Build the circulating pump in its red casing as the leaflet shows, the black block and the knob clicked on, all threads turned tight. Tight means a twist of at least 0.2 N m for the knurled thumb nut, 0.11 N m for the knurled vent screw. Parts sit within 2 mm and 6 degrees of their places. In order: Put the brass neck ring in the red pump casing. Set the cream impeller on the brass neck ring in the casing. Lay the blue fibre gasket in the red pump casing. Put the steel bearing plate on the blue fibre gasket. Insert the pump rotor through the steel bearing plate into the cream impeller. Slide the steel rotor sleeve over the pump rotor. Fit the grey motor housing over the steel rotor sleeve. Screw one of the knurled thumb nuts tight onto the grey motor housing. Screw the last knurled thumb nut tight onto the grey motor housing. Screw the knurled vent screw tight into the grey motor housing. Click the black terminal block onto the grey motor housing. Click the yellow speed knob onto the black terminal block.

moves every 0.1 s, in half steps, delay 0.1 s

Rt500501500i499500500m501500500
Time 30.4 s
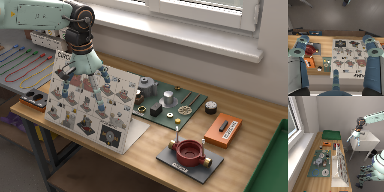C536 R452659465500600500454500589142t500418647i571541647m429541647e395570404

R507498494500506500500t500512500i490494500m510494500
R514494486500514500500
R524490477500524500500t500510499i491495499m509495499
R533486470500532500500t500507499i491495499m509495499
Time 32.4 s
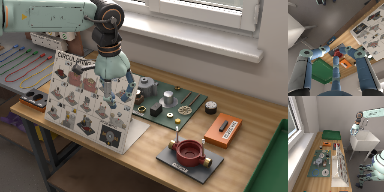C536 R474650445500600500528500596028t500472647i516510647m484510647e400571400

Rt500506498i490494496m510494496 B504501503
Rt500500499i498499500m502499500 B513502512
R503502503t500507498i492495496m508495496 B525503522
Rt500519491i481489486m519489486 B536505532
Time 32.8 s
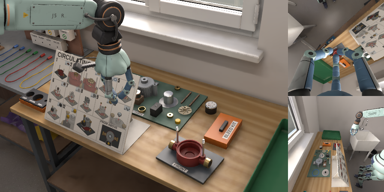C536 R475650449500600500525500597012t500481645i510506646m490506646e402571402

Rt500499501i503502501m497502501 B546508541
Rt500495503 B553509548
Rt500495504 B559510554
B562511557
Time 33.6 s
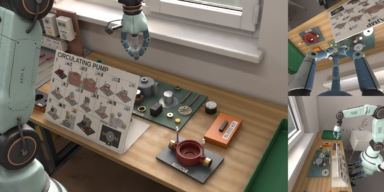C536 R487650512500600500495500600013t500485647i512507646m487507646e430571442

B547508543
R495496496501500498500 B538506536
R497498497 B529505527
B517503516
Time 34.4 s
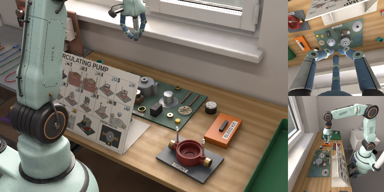C536 R485650540500600500481500598013t500485647i513508646m487508646e439571467

hold
hold
hold
hold
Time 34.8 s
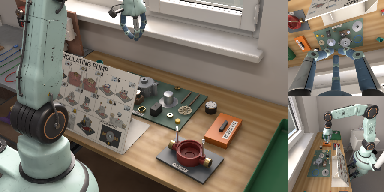C536 R485650541500600500481500598013t500485647i513508646m487508646e439571467

hold
R500522500
R500548500
R499580502
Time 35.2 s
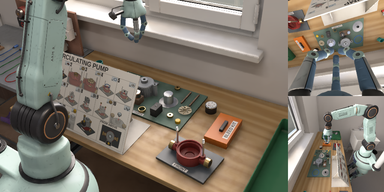C536 R485653541500600500481500598013t500485647i513508646m487508646e439571467

R499604502
R499616502
R499618502
R498622499
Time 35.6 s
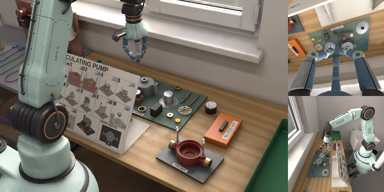C536 R485676541500600500481500598013t500485647i513508646m487508646e443574472

R500620500
R499618502
R499616502
R500610500
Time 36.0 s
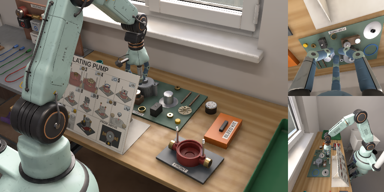C536 R484703541500600500481500598014t500485647i513508646m487508646e449582483

R500600500
R500580500
R500554500
R500528500
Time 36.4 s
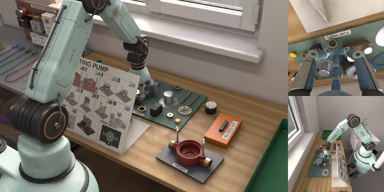C536 R484723541500600500481500598014t500485647i513508646m487508646e455592492

hold
hold
hold
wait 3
R498518499
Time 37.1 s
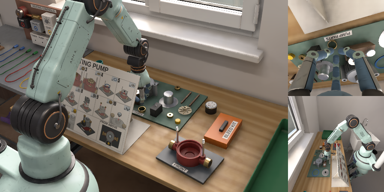C536 R484725541500600500481500598014t500485647i513508646m487508646e456594494

R496536500
R497540501
R499534502
R500520500
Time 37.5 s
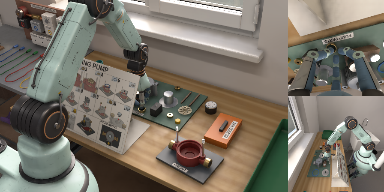C536 R484731541500600500481500598014t500485647i513508646m487508646e457597497

hold
R500500500
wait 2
Rt500506499i496498500m504498500
hold
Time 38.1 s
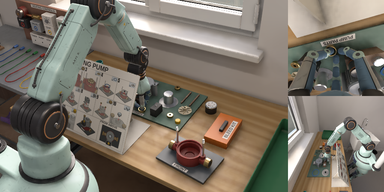C536 R484734541500600500481500598013t500485647i513508646m487508646e458599498

Rt500505500i496497500m504497500
Rt500504500i496497500m504497500
Rt500500501i496497500m504497500
Rt500502499i498499499m502499499
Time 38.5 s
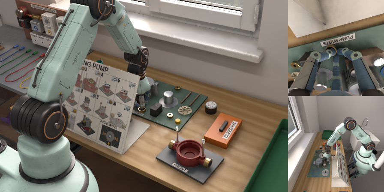C536 R484734541500600500481500598004t500491647i509505647m491505647e458599498

Rt500505497i494496496m506497496
Rt500508496i493495495m507496495
R500484500m507495495
R500454500
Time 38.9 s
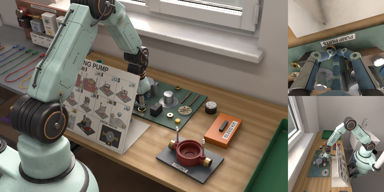C536 R484734541500600500481500598001t500491646i507505646m493505646e458599498

R507434494500502500500m506495496
R520430486502506501500i494495496
R543442476504514501500
R573464461506522502500
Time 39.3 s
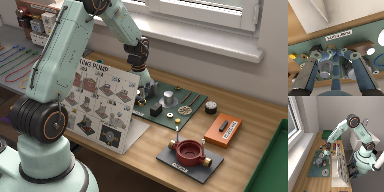C536 R486721540500600501483499598001t500491646i507505646m493505646e456591491

R595478449508528501500
R606484442509532499500
R605484433509534499500
R598484422511534498500
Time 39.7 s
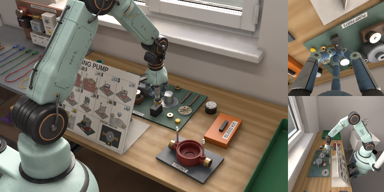C536 R505715530500600507503493600001t500491646i507505646m493505646e462588483

R584482410512536496500t500507496i494494496m505494496
R568480395510538495500
R548482386510538495500
R529484380508534497500
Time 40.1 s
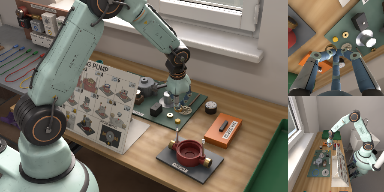C536 R524711510505599515530484594001t500491646i507504646m493504646e468585471

R514484379508532497500
R507484376508534495500
R502492389507530494500
R501502408504524495500
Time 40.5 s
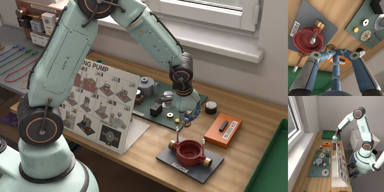C536 R529707484512597521552476582001t500491646i507504646m493504646e466579458

R501524436501516496500
R501552464501510498500i495494497m505494497
R499564485
R500556496
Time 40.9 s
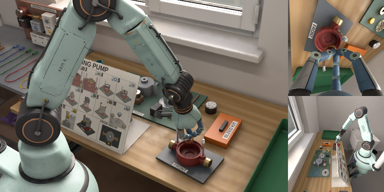C536 R529713469518596522562472573001t500491646i507504646m493504646e469580452

R500534500
R500514500
hold
hold
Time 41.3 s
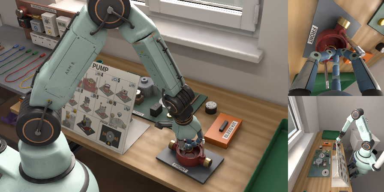C536 R529721468518596521562472573001t500491646i507504646m493504646e475584453

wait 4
R502508505
R504518506
R503524503t500508496i496494496m504495497
R502526501
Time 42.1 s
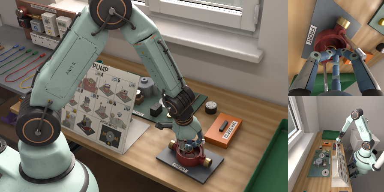C536 R530723469518596521562472573001t500491646i507504646m493504646e477585454

R500524500
R500520500
R500512500
hold
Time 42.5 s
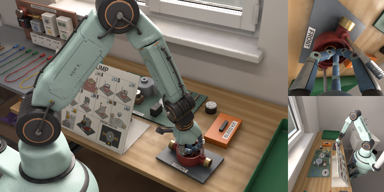C536 R530728469518596521562472573001t500491646i507504646m493504646e480589455

hold
hold
Rt500497500i499500501m501500501
Ri498499500m501500500
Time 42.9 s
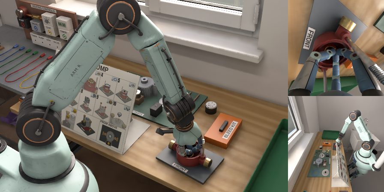C536 R530729469518596521562472573001t500491646i507504646m493504646e481589455

Rm502499500
Rt500497500
Rt500497500m502499500
Ri498498499
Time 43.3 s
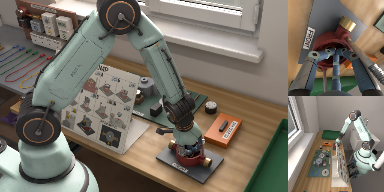C536 R530729469518596521562472573004t500488646i507505647m493505647e481589455

hold
hold
hold
R500498500
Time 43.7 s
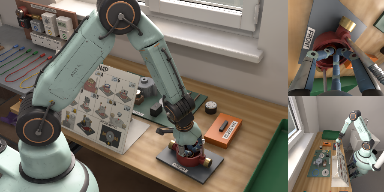C536 R530729469518596521562472573005t500485646i507505647m493505648e481589455

R500490500
R500468500
R498450499i500500499
R498450499
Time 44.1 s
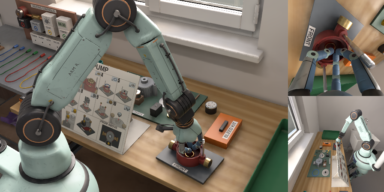C536 R530724469518596521562472573004t500485646i507503647m493504648e478587454

R500458500t500499500i500501500
R500478500
R500494500i499500500
hold
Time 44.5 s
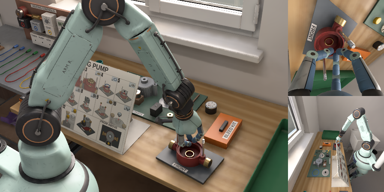C536 R530717469518596521562472573006t500485646i508504647m493504648e472582453

hold
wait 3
R501466503t500494500i511507500m488507499
R501432509
R498428527497500503500t500495500
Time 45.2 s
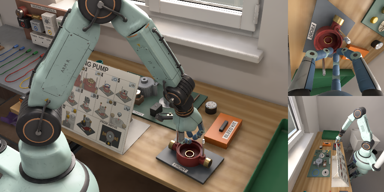C536 R530712469518596521562472573013t500482646i512507647m489506647e470580453

R499442553493500506500
R502476584491500507500
R504512607490500509500
R505536622489500511500
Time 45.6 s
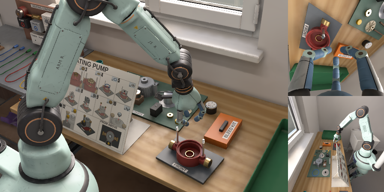C536 R530703483514598516563479575027t500478646i519511647m482511647e462576456

R503546625489502511500
R503548627490502509500
R503548627490500509500
R502546618490500509500
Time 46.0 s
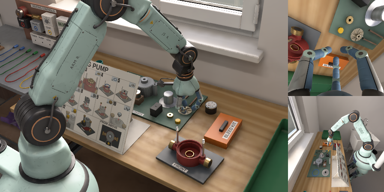C536 R530713511506600507565491576027t500478646i519511647m481511647e471587472

R501546608492500510500
R501544580495500507500
R501538548497500503500
R499520519
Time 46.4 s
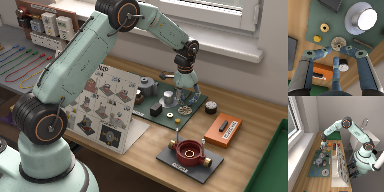C536 R530723531500600500565500576027t500478646i519511647m481511647e477603487

R499506504
hold
hold
hold
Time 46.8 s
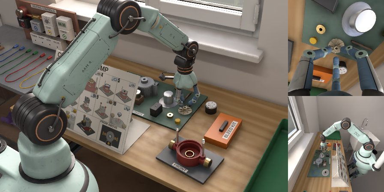C536 R530724532500600500565500576027t500478646i519511647m481511647e477606489

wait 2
R502514501
R502528501
R499532502
R499528502
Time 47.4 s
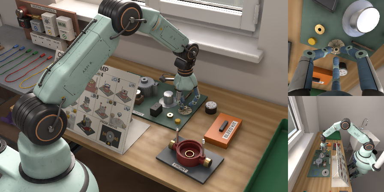C536 R530727532500600500565500576027t500478646i519511647m481511647e478608489

R500518500
hold
Rm499500500
hold
